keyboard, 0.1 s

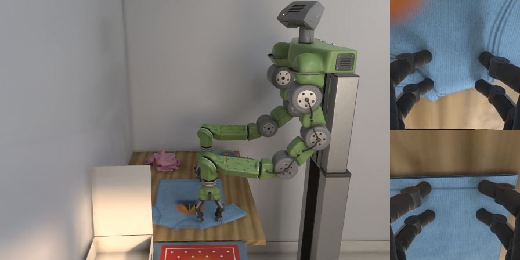R 53 879 1738, 0 100 0, 100 0 0, 50, tips 18 -33 147, 18 33 146, -18 33 146, -18 -33 146. L 54 884 1379, 0 100 0, 100 0 0, 50, tips 18 33 147, 18 -33 147, -18 -33 147, -18 33 147. Base. Camera 910, 0 33 94, 100 1 0

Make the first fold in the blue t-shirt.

R> f1 L> f3
